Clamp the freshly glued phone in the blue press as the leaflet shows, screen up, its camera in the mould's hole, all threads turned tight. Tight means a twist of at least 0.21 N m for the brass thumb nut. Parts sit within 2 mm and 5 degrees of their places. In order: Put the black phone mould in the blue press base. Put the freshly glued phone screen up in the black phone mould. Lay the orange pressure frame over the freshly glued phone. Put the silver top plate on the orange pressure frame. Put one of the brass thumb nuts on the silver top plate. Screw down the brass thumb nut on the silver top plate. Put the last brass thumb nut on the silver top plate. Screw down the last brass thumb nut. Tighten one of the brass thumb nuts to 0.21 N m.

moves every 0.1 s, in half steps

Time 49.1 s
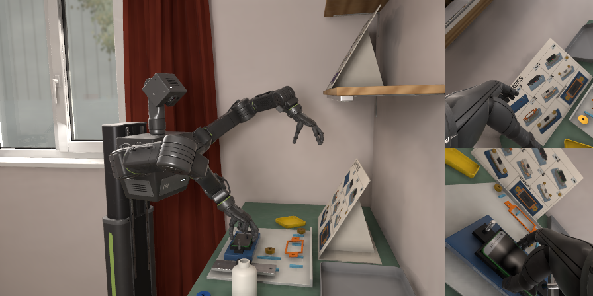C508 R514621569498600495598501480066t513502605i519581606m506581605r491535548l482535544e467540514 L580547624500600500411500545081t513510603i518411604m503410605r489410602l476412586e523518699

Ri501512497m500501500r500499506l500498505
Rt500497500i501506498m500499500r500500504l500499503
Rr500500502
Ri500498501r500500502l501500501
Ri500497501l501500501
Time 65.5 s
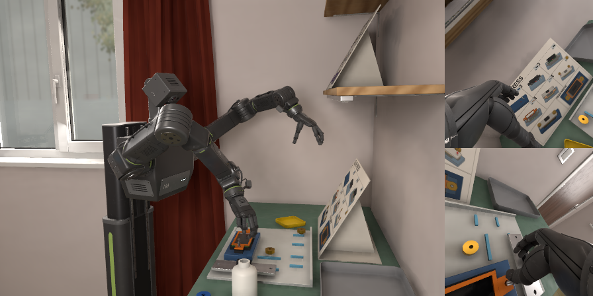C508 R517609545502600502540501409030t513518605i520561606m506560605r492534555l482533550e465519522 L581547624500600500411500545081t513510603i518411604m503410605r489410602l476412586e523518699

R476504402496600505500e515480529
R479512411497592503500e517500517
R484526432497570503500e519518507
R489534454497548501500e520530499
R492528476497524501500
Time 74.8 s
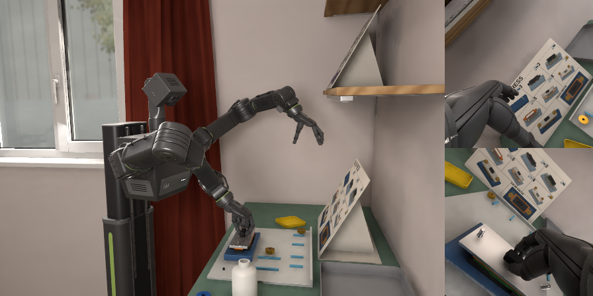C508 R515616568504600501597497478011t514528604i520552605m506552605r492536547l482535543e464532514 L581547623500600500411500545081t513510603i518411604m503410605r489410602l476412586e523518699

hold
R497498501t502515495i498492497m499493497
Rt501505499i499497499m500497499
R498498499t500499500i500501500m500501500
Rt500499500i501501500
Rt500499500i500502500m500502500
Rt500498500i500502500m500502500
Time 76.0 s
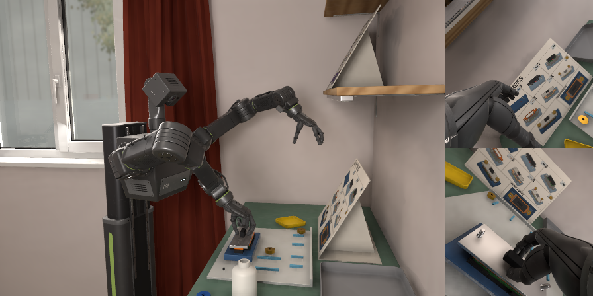C508 R515616568504600501597496478026t513520605i520558605m506558605r492534552l482533547e464532514 L580547623500600500411500545081t513510603i518411604m503410605r489410602l476412586e523518699

Rr500500504l501499502
Rr500500502
Rl500500501
Rl500500501
Rl500500501
R498496499t500498500i500503500m500503500l500500501
R501480503t500493500i500507500m500507500
R510464508t500494500
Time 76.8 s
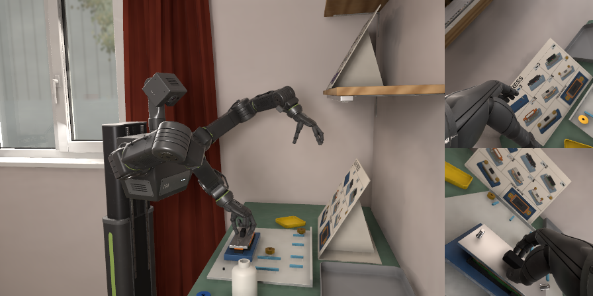C508 R515615568504600501597496478031t513518605i520562605m505562605r492534555l482533550e464531514 L581547623500600500411500545081t513510603i518411604m503410605r489410602l476412586e523518699

R532458522
R557464536
R583478552499500502500e556486563
R601488562e568496576
R611494570e574520578
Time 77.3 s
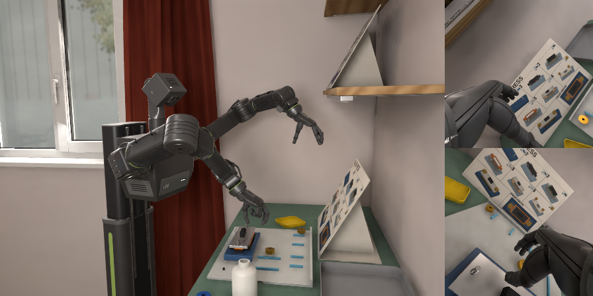C508 R528608576502600500598498478039t513514605i520565605m505565605r492534555l482533550e472527524 L580547623500600500411500545081t513510603i518411604m503410605r489410602l476412586e523518699

R614496574500500500500e571542573
R616498574500500500500
R616498572500500500500
R616498572e559558590
R612502571e554582586
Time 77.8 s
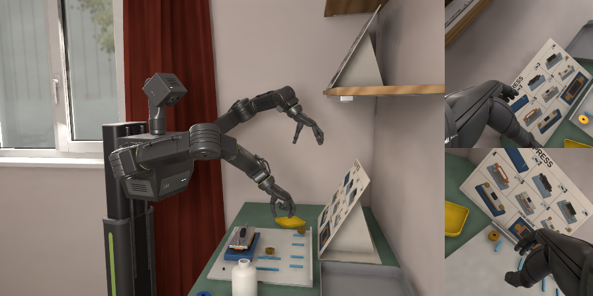C508 R554608592500600500598500478039t513514605i520565605m505565605r492534555l482533550e486536542 L581547624500600500411500545081t513510603i518411604m503410605r489410602l476412586e523518699

R599516562500500500500e542596577
R580534548e531600571
R550548531e521592552
R528552517e510580536
R511538506
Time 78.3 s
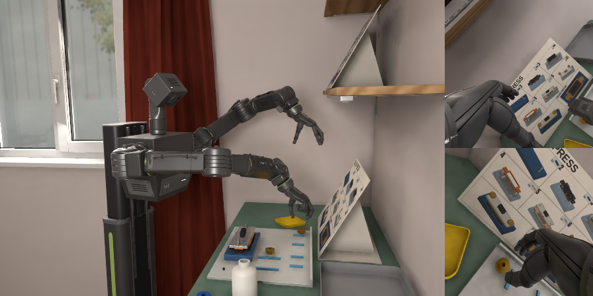C508 R570615603499600500598501478039t513514605i520565605m505565605r492534555l482533550e493555556 L581547624500600500411500545081t513510603i518411604m503410605r489410602l476412586e523518699

hold
hold
R496502499
hold
R496502499
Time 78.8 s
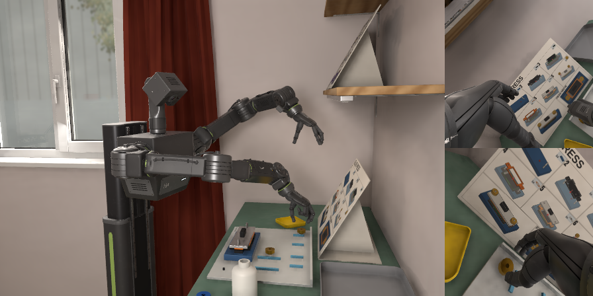C508 R571618603500600500598500478039t513514605i520565605m505565605r492534555l482533550e493558556 L581547624500600500411500545081t513510603i518411604m503410605r489410602l476412586e523517699

R497512497e498520499
R495524496e495538496
R494534498e496550501
R494538498e495548502
R496536499e492544504
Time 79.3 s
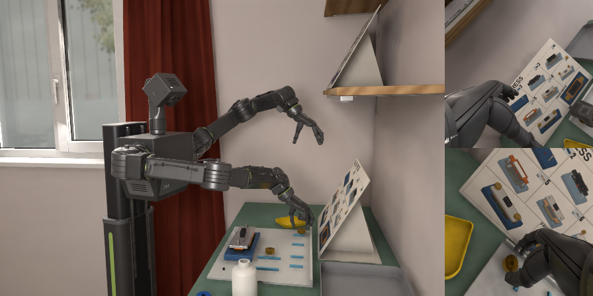C508 R570623603500600500598500478039t513514605i520565605m505565605r492534555l482533550e492565556 L581547624500600500411500545081t513510603i518411604m503410605r489410602l476412586e523518699

R496528499e492540504
R496518499e496524505
hold
R499506497500498500500
Rm500502501
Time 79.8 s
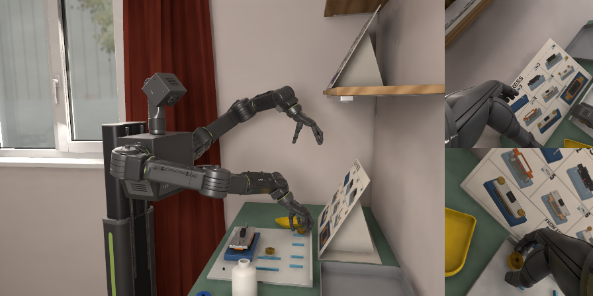C508 R570626603501600500598499478038t513514605i520565605m505563604r492534555l482533550e492569556 L580547624500600500411500545081t513510603i518411604m503410605r489410602l476412586e523518699

Rm500503501
Rt500504500i500497500m500503501
Rt500506500i500495500m500502501
Ri500495500
Rt500505500i500495500
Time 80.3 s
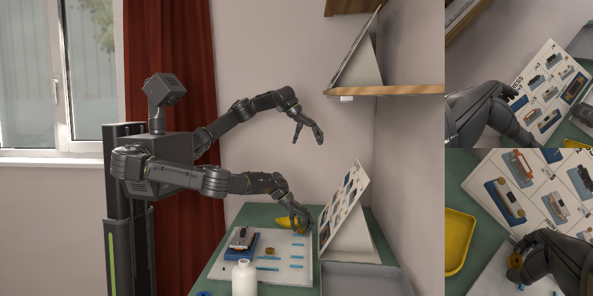C508 R570626603501600500598499479030t513519605i520561605m505562604r492534555l482533550e492569556 L580547624500600500411500545081t513510603i518411604m503410605r489410602l476412586e523518699

Rt500505500i500495500
Rt500505500i499500500
Rt500503499i499498499m500500501
Rt501509498i499494499m500497500r500500499l500500499
Rt501515496i499490498m500493499r500500497l500500498
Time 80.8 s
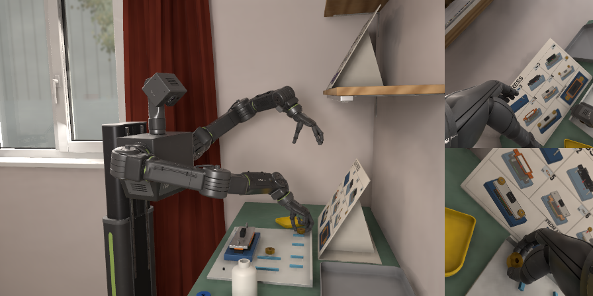C508 R571626603501600500598499479026t513522605i520560605m505562604r492534555l482533549e492569556 L580547624500600500411500545081t513510603i518411604m503410605r489410602l476412586e523518699

Rt502517495i499489498m500493498l501500498
Rt502517495i499489497m500492498l501500498
Ri499488497r500500498l501500498
Rr500500498l500500498
Ri498489497r500500498l500500498
Re499514504
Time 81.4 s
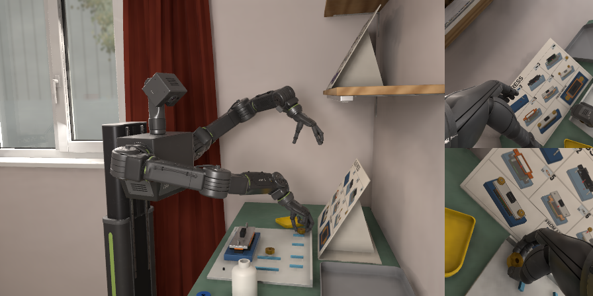C508 R571626602501600500598499479024t512523604i521559605m505561604r492534551l483533546e492569556 L580547624500600500411500545081t513510603i518411604m503410605r489410602l476412586e523518699

Rr499500498l500501498
hold
hold
Rr500501499l500501499
R496496499
R496486499
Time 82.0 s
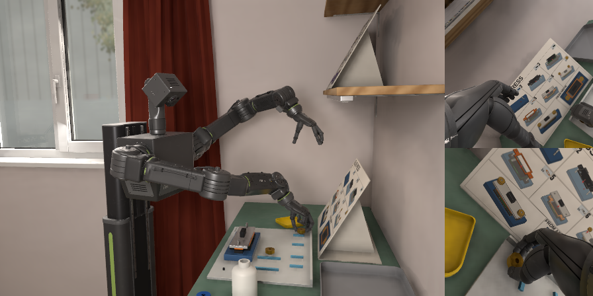C508 R571626603501600500598499479024t512523604i520559605m505561604r492534548l482534543e491571556 L580547624500600500411500545081t513510603i518411604m503410605r489410602l476412586e523518699

R496472499
R496454501t502512497i499492498m500496499r500501499l500501499
R496434501
R492420499t501513496m500495499r500501499
R475410493t501515496i499491498e500450472
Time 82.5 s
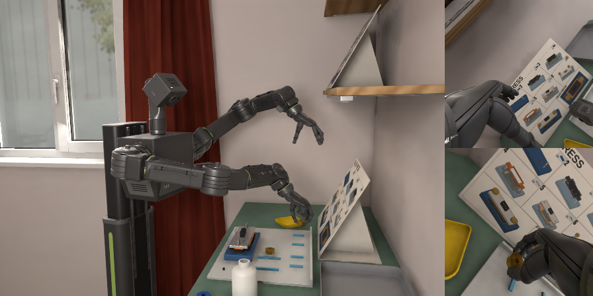C508 R570616603501600500598499479025t513522605i520559605m505560605r492535547l482535543e492566554 L580547624500600500411500545081t513510603i518411604m503410605r489410602l476412586e523518699

R448410485t501517495i498490498m500493498r500501500e491436448
R413434475e483426425
R386464467500500500500t502517495e470416414
R370488461i499489497e462410418
R364496459499500502500e456404428
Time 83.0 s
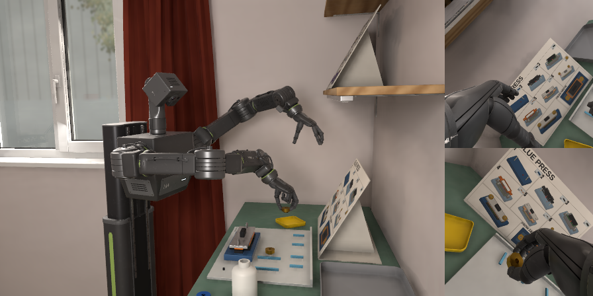C508 R553604598502600500598498479024t513522604i520559606m505560605r492536547l482535542e487550539 L580547623500600500411500545081t513510603i518411604m503410605r489410602l476412586e523518699

R364500459e453402442
R368500460e452418451
R379502464e456430463
R396506470e463436478
R421516477e476450491
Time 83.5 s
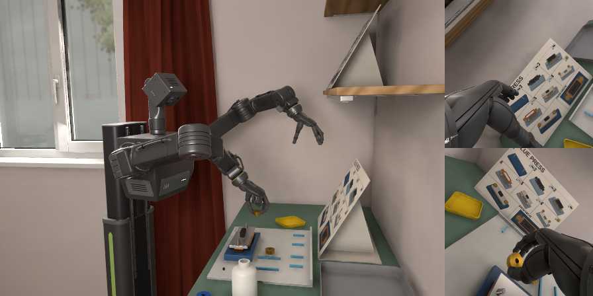C508 R526604590502600500598498479024t513522604i521558605m505560605r492536547l482535542e478532528 L580547624500600500411500545081t513510603i518411604m503410605r489410602l476412586e523518699

R444524484e488472498
R467520490
hold
hold
hold
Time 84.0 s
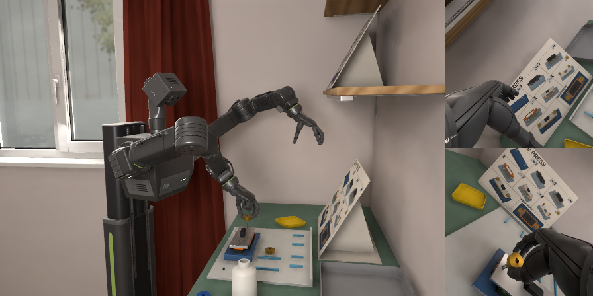C508 R519608588501600500598499479024t513522604i521558605m505560605r492536547l482535542e476529528 L581547624500600500411500545081t513510603i518411604m503410605r489410602l476412586e523518699

hold
R496502501
R495504502499500497500
R495508502
R496508501
hold
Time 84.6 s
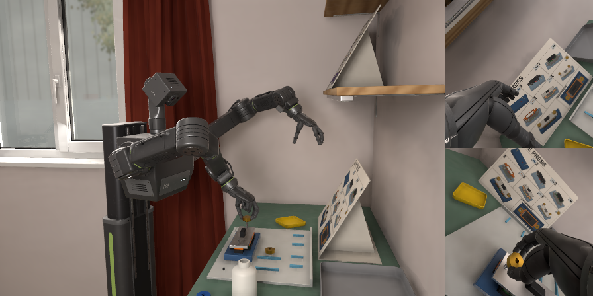C508 R519609588502600499598498479024t513522604i521558605m505560605r492536547l482535542e477530529 L581547624500600500411500545081t513510603i518411604m503410605r489410602l476412586e523518699

hold
hold
R498502499500502500500
R498506499
R498508499
R498508499
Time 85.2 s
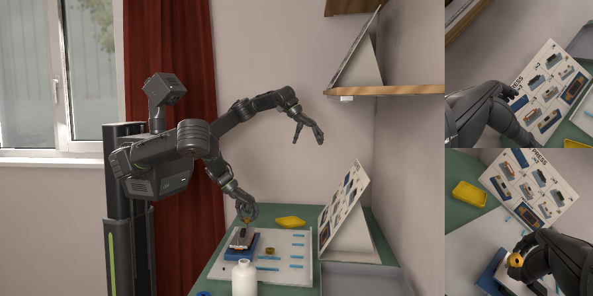C508 R519610588502600499598498478024t513522604i521558605m505560605r492536547l482535542e478531529 L581547624500600500411500545081t513510603i518411604m503410605r489410602l476412586e523518699

hold
hold
R497500501
hold
hold
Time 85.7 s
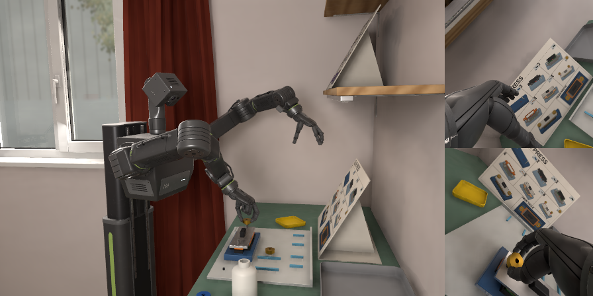C508 R519611588502600499598498478024t513522604i521558605m505560605r492536547l482535542e478531529 L581547624500600500411500545081t513510603i518411604m503410605r489410602l476412586e523518699

R496504499
R496508499
R496512499
R498512499
hold
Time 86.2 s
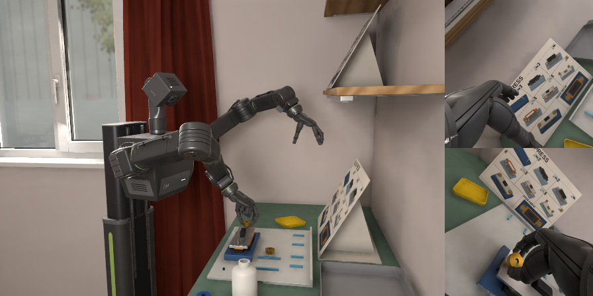C508 R519613588502600499598498478024t513522604i521558605m505560605r492536547l482535542e479533529 L581547624500600500411500545081t513510603i518411604m503410605r489410602l476412586e523518699

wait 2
Rt501513496i499493498m500494498
Rt500504499i500498499m500498499
Rt500499500i500501500m500501500
Rt500499500i500501500m500501500
Rt500498500i500502500m500502500
Rt500498500i500502500m500502500
Rt500493500i500506500m500506500r500499501l500499501
Rt500488500i499510500m500511501r500500503
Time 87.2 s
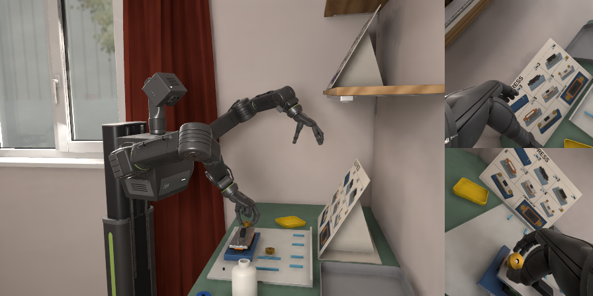C508 R519613588502600499598498478033t512518605i521562605m505564605r492536547l482535543e479533529 L581547624500600500411500545081t513510603i518411604m503410605r489410602l476412586e523518699

Ri499509500m500509501r500499504l500498504
Rm500504500r500499502
Rm500499500r500498503l501499505
Rr500498503
Rm500499500l501500503
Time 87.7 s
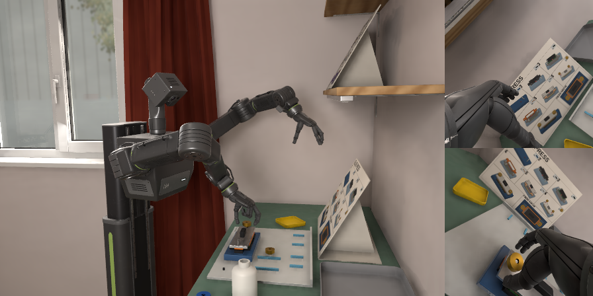C508 R519613588502600499598498478051t512508605i520571605m505571605r492534552l482533548e479533529 L581547624500600500411500545081t513510603i518411604m503410605r489410602l476412586e523518699

Rr500500502
Rl500500501
Rr500500501
Rr500500501
hold
R500500500
R519502505501500503500
R541506511
R549506512501500503500e515508518
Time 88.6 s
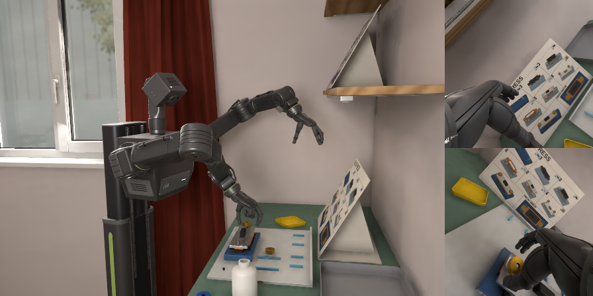C508 R522614589501600499598499478051t512508605i520571605m505571605r492533555l482533550e480534530 L580547624500600500411500545081t513510603i518411604m503410605r489410602l476412586e523518699

R544502508e512502519
R537500497
R531498486t499505500
R522498474t498506500
R510498466t496507500
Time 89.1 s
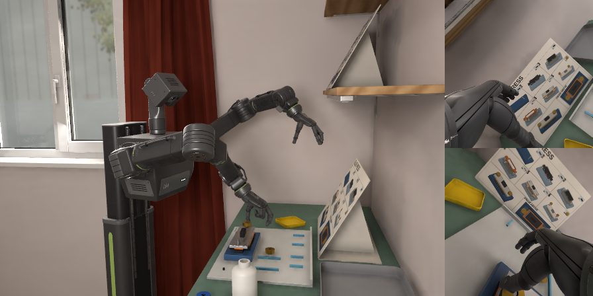C508 R530614589500600500598500478054t518504604i520571605m505571605r492533555l482533550e481534532 L580547624500600500411500545081t513510603i518411604m503410605r489410602l476412586e523518699

R497500461t494506500
R484500462t491504500
R470502470t490499500
R461502484t490494500
R458500499t493491500
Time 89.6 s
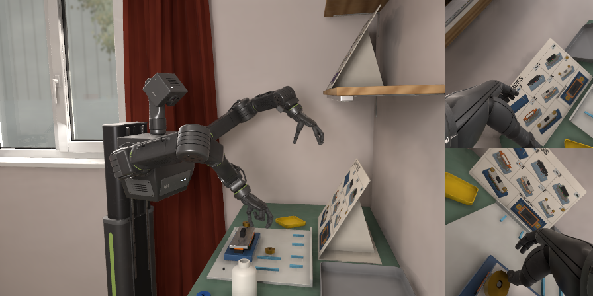C508 R528614582500600500598500478041t510517604i520571605m505571605r492533555l482533550e477534527 L581547623500600500411500545081t513510603i518411604m503410605r489410602l476412586e523518699

R461500513500500500500t497489500e501496503
R471500526t501489500e510496514
R484500532t504492500
R498500533t506495500
R510498531t507498500
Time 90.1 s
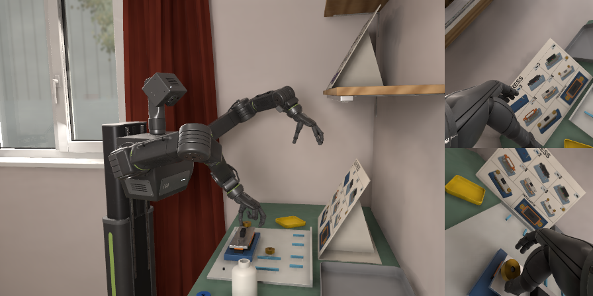C508 R524614587500600500598500478056t508503604i520571605m505571605r492533555l482533550e479534529 L580547624500600500411500545081t513510603i518411604m503410605r489410602l476412586e523518699

R521498523t506501500
R527498512t505504500
R530500498t503505500
R529500485t501505500
R520498473t499505500
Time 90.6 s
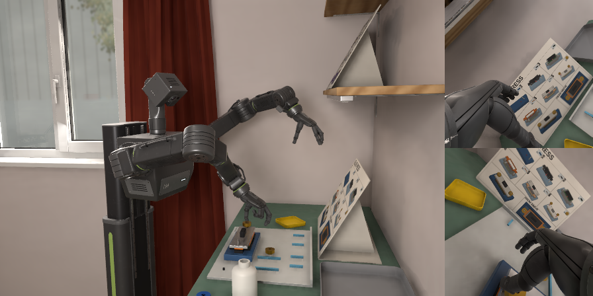C508 R529614590500600500598500478055t517503604i520571605m505571605r492533555l482533550e481535532 L581547624500600500411500545081t513510603i518411604m503410605r489410602l476412586e523518699

R510498466t497506500e486496480
R497498463t494504500e483494477
R483500464e480494473
R470500470t490498501e481496476
R462502482t488494501e484498479
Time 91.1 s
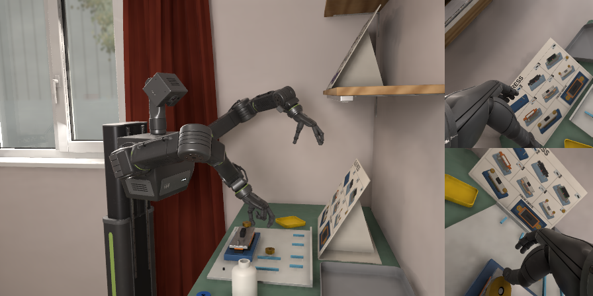C508 R530614583500600500597500477041t517518604i520571605m505571605r492533555l482533550e478534528 L581547624500600500411500545081t513510603i518411604m503410605r489410602l476412586e523518699

R458502498t490489501e493498491
R461502513t494486500
R471500528t499487499
R483500534t502491499
R498500533t504495500
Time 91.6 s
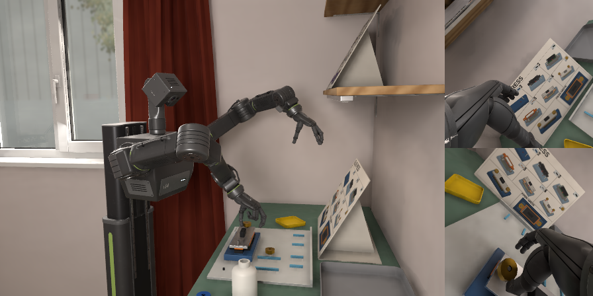C508 R523614586500600500598500478055t506503604i520571605m505571605r492533555l482533550e478534528 L580547624500600500411500545081t513510603i518411604m503410605r489410602l476412586e523518699

R511500529t505500501
R520498522t505504501
R527498512t505507501
R530498498t503508500
R531498486t502509500
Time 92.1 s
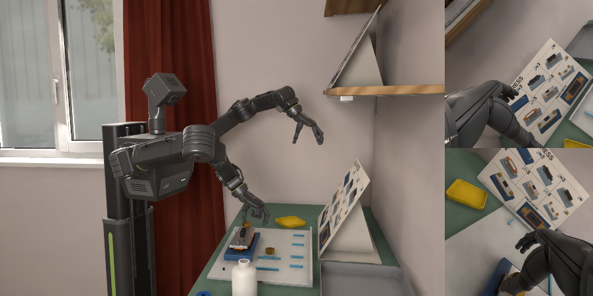C508 R528614590500600500598500478057t514501604i520571605m505571605r492533555l482533550e481535532 L580547624500600500411500545081t513510603i518411604m503410605r489410602l476412586e523518699

R522498474t500510500e491496488
R513500464t498509500e487494483
R497500461t496507500
R483500464t493503500
R470500472t492499500
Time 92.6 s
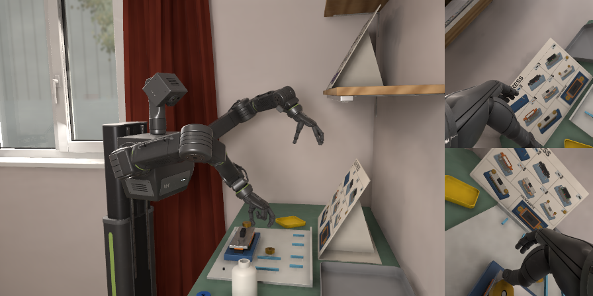C508 R531614584500600500597500478042t517516604i520571605m505571605r492533555l482533550e479534529 L581547624500600500411500545081t513510603i518411604m503410605r489410602l476412586e523518699

R463500484t492494500
R460500498t494490500
R461500513t497488500
R470500525t500487500
R481500534t503488500
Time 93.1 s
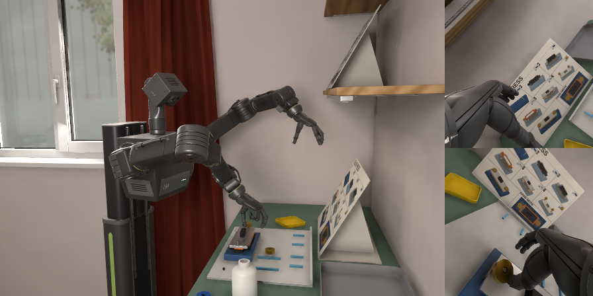C508 R524614584500600500598500478048t507511604i520571605m505571605r492533555l482533550e477534527 L580547623500600500411500545081t513510603i518411604m503410605r489410602l476412586e523518699

R498500535t505491500
R511500534t507495501e521500531
R521500523t506499501
R527498512t505502501
R530498498t502505500
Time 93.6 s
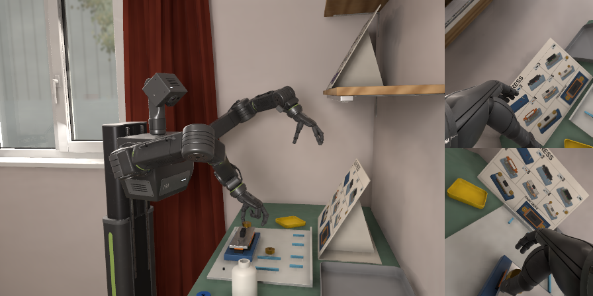C508 R527614590500600499598500478058t514501604i520571605m505571605r492533555l482533550e481535532 L581547624500600500411500545081t513510603i518411604m503410605r489410602l476412586e523518699

R528498487t499506500
R520500473t497507500
R510500466t496506500
R497500461t494507500
R484500462t491505500
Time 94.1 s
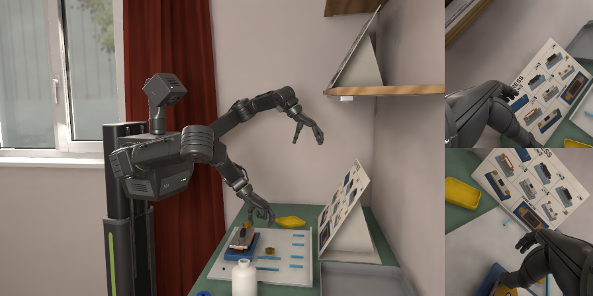C508 R531614586500600500597500478048t520510604i520571605m505571605r492533555l482533550e480535530 L581547624500600500411500545081t513510603i518411604m503410605r489410602l476412586e523518699

R470500470t489500500
R461500484t489495500e487494484
R460500500t491491500e494492493
R463500514t496489500
R471500526t500489500
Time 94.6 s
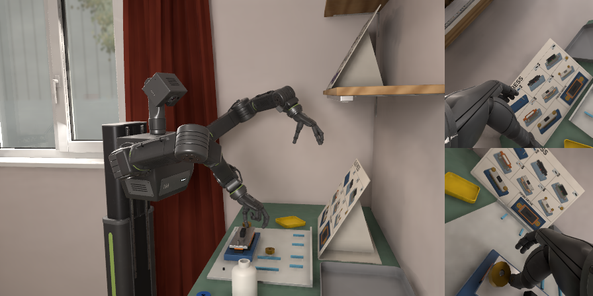C508 R525614583500600500597500478047t505511604i520571605m505571605r492533555l482533550e477534526 L580547623500600500411500545081t513510603i518411604m503410605r489410602l476412586e523518699

R484500532t503492500
R498500533t505495500
R510500531t507498500
R521498523t507501500
R529498513t508503501
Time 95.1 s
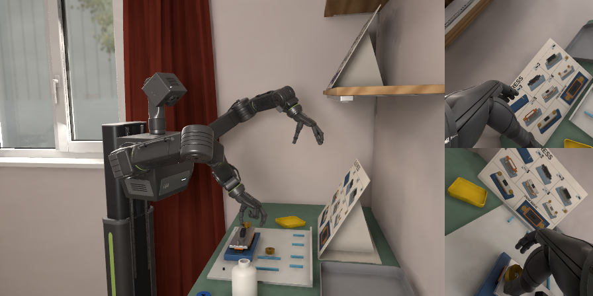C508 R525614589500600500598500478057t509501604i520571605m505571605r492533555l482533550e480535531 L580547624500600500411500545081t513510603i518411604m503410605r489410602l476412586e523518699

R532498499t506505501
R531500486t503507500e499502497
R520500473t500506500e491496488
R510498466t498506500
R497498461t495504500
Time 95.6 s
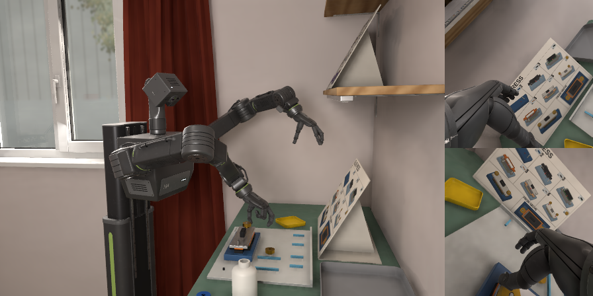C508 R531614587500600500597500478051t521507604i520571605m505571605r492533555l482533550e480535531 L581547624500600500411500545081t513510603i518411604m503410605r489410602l476412586e523518699

R485498458t493503500
R470500459t491499500
R457500467t490495500
R447500489t491492500
R448498515t496493500e498496499
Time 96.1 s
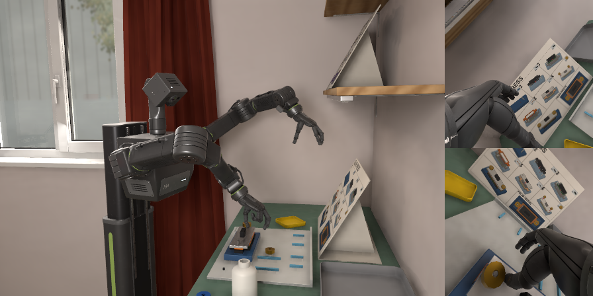C508 R525614580500600500597500478048t511510604i520571605m505571605r492533555l482533550e475535524 L580547623500600500411500545081t513510603i518411604m503410605r489410602l476412586e523518699

R455500541498500499500t501497500e517496523
R466500552499500497500t503499500e527500537
R479500541499500497500
R488500521
R493500506
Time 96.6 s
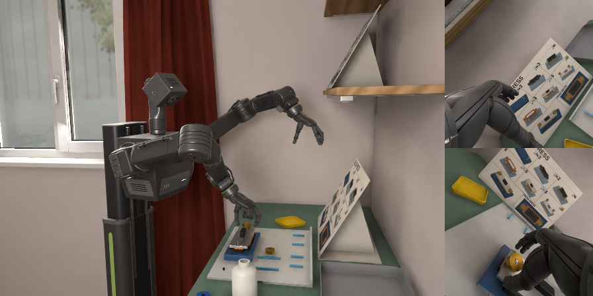C508 R519614588502600499597498478051t512507604i520571605m505571605r492533555l482533550e479534529 L581547624500600500411500545081t513510603i518411604m503410605r489410602l476412586e523518699

hold
hold
R519500505501500503500
R541500511
R549500512501500503500
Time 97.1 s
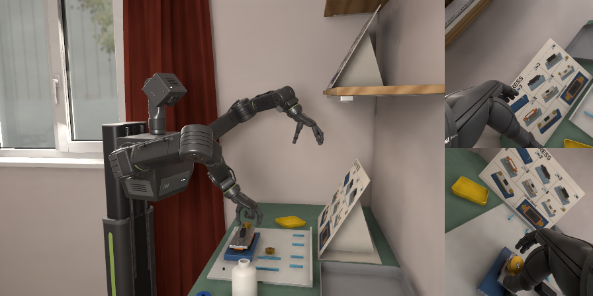C508 R522615589500600499597499478051t512507604i520571605m505571605r492533555l482533550e480535530 L580547624500600500411500545081t513510603i518411604m503410605r489410602l476412586e523518699

R544500508
R537498497
R531498484t500505501
R523498472t499507501
R511500464e486496480
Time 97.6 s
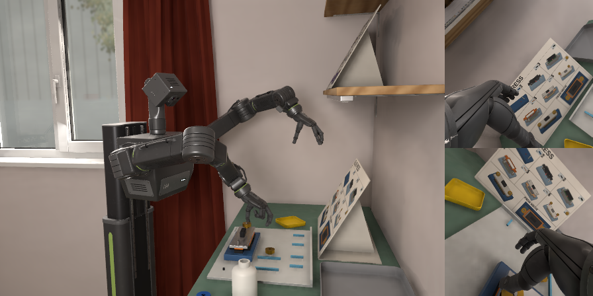C508 R530615589500600500597500478054t518504605i520571605m505571605r492533555l482533550e481536531 L581547624500600500411500545081t513510603i518411604m503410605r489410602l476412586e523518699

R497500461t494507500e482494474
R483500464t491504500e480492473
R470500472t489500499
R461500484500498500500t490495499
R460500498t493491499
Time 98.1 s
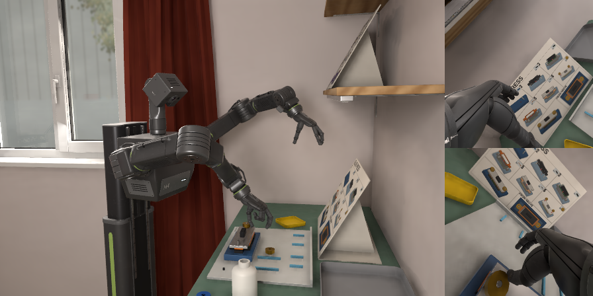C508 R528615582500600500597500478041t510518604i520571605m505571605r492533555l482533550e477535526 L581547623500600500411500545081t513510603i518411604m503410605r489410602l476412586e523518699

R463500514t497489500
R471500526t500488500
R482500532t503489500
R496500535t506492501
R509500533t508496501
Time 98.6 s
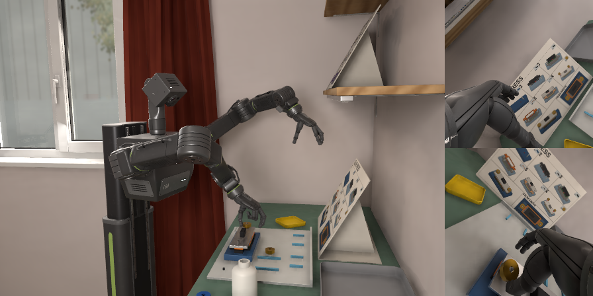C508 R523615587500600500598500478056t507503604i520571605m505571605r492533555l482533550e479535528 L580547623500600500411500545081t513510603i518411604m503410605r489410602l476412586e523518699

R521500525t506500501
R527500512t506503501e512500519
R530500498t503505500
R529498485t501507500
R520498473t499506500
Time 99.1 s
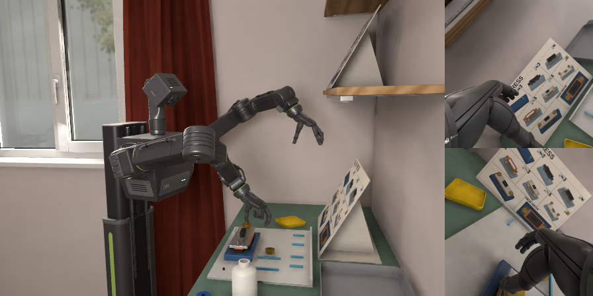C508 R529615590500600500598500478056t517503604i520571605m505571605r492533555l482533550e481536532 L581547624500600500411500545081t513510603i518411604m503410605r489410602l476412586e523518699

R510498466t497507500
R497498463t494506500
R483500464t492504500
R470500470t490500500
R462500482t489495500
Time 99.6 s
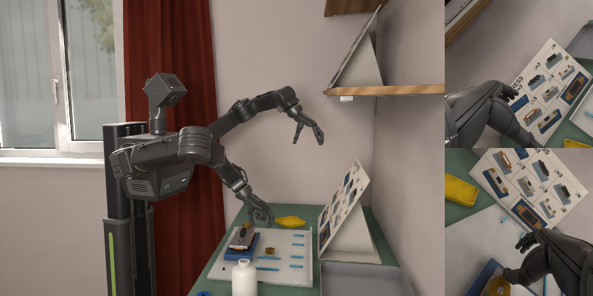C508 R530615583500600500597500478041t517517604i520571605m505571605r492533555l482533550e478536527 L581547624500600500411500545081t513510603i518411604m503410605r489410602l476412586e523518699

R460500498t490490500e494494493
R461500513t494488500
R471500528t498488500
R481500534t502490500
R495500537t504494500
